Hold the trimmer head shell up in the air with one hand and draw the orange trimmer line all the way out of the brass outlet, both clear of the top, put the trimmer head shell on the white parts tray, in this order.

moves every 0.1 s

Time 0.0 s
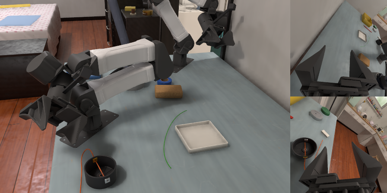C529 R449585364500532405437426475075 L582586505517551416410474466075

hold
R500501500501499502500 L499499499501501499500
R501502499502497506500 L498499498502502496500
R502502498504495511500 L497498497503504493500
R502502497506494515496 L496497495504506491500
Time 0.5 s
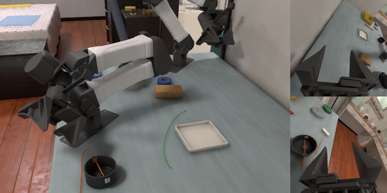C529 R450585364501536407445422470071 L581585504517552416407480468075

R502503497507492517500 L495496493504508489500
R503504497507490518497 L495495492505508488500
R503504497507489519500 L495494493505508488500
R503504497507489519497 L495494493505508488500
R504504497507489518500 L495494493504508488500
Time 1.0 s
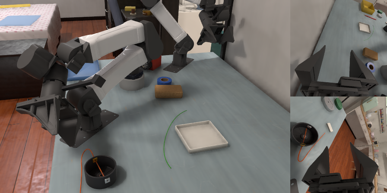C529 R451587362503546411474415455065 L578583501516556419402500481075

R504505497507488518496 L495495493505508488500
R504505497506488517500 L495495493505509489500
R503505497506487517496 L495495494505509489500
R503505498506487517500 L495495493504509488500
R503505498507486517496 L496496493504509488500
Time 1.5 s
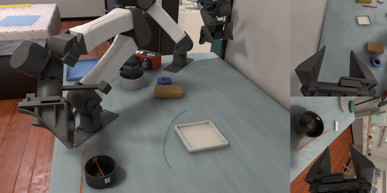C529 R453589361506556417507417445053 L576581498515559421402519496075

R504504498506486516500 L496495493505509488500
R504504498506486516497 L495495493505509488500
R504504498506485515500 L495495493505509488500
R504504497506485515496 L495494492504509488500
R504504497506484515500 L495494492504509489500
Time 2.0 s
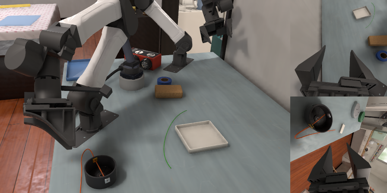C529 R455591360509565425540428443046 L573579495514563423408536513075

R504505498506484515497 L495494493504509489500
R504504498505484514500 L495495493505509489500
R504504499505484513497 L495495493505510489500
R504504499505483513500 L495495493504510489500
R504504499505482513500 L496494493504510488500
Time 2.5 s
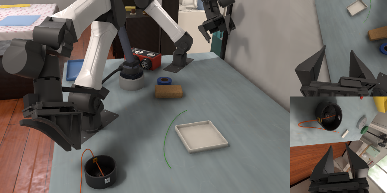C529 R457593359512573433568445452040 L570577492512566426418549530075

R504504499504482513500 L496494492504510488500
R504504499504482512497 L496494492504510489500
R504504499504482512500 L496494492504510489500
R504504499505482511500 L496495493504510489500
R505504499504481511500 L496495493504510489500
